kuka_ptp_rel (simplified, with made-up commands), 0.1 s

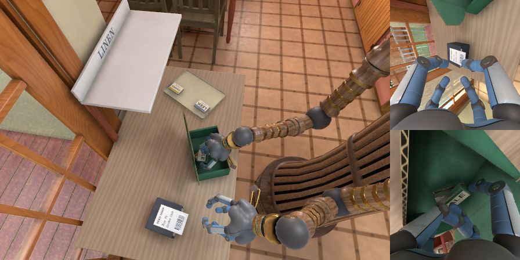R joints -38 13 10 96 -18 -78 27, 714 23 55, 56 -1 -83, 83 -1 56, 0, tips 0 33 116, 58 0 179, 0 -7 152, -57 0 179. L joints -41 8 64 133 18 -96 17, 648 337 257, 71 -13 -69, -61 -61 -51, 50, tips 0 35 179, 34 0 179, 0 -34 179, -34 0 179. Torso joints 498. Base. Camera 673 439 1079, 9 -47 -88, -99 -13 -3

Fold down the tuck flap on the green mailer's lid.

R: PTP_REL {A1 -0.02, A2 0.03, A3 -0.04, A4 0.53, A5 0.01, A6 -0.56, A7 -0.12}
L: GRIP(50.0)
